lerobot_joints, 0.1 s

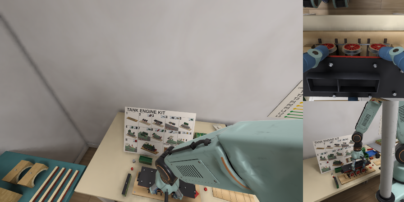R joints -39 7 142 -15 26 -7, 212 185 105, 1 -1 -100, 50 86 -1, 94, tips 0 -49 147, 41 27 148, -59 33 147. Torso joints 256. Base. Camera 58 224 716, 77 12 -63, 16 -99 0
{"j1.pos": -39.4, "j2.pos": 6.9, "j3.pos": 141.5, "j4.pos": -14.8, "j5.pos": 25.6, "j6.pos": -7.3, "grip.pos": 66, "thumb_x.pos": 0.0, "thumb_y.pos": -49.0, "thumb_z.pos": 146.9, "index_x.pos": 40.9, "index_y.pos": 26.6, "index_z.pos": 147.9, "middle_x.pos": -59.1, "middle_y.pos": 33.1, "middle_z.pos": 147.4, "t1.pos": 256.2, "forward.pos": 0.0, "left.pos": 0.0, "turn_left.pos": 0.0}

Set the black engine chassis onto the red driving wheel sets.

{"j1.pos": -39.3, "j2.pos": 6.9, "j3.pos": 142.2, "j4.pos": -15.1, "j5.pos": 24.5, "j6.pos": -8.3, "grip.pos": 56, "thumb_x.pos": 0.0, "thumb_y.pos": -43.2, "thumb_z.pos": 146.4, "index_x.pos": 29.3, "index_y.pos": 25.9, "index_z.pos": 147.0, "middle_x.pos": -40.6, "middle_y.pos": 23.3, "middle_z.pos": 148.8, "t1.pos": 256.2, "forward.pos": 0.0, "left.pos": 0.0, "turn_left.pos": 0.0}
